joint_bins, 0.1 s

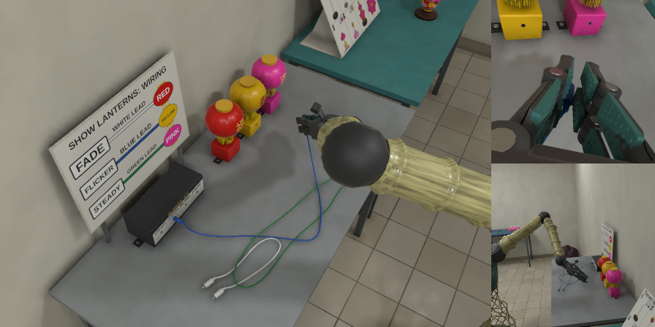R joints 119 22 -71 125 -18 40 -112, 235 -911 105, 2 -82 -57, -100 -2 0, 12. Torso joints 569. Base. Camera 924 -45 1142, -32 -58 -75, -88 47 1

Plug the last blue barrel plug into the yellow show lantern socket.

123 131 129 127 129 143 123 14 128 128 128 128
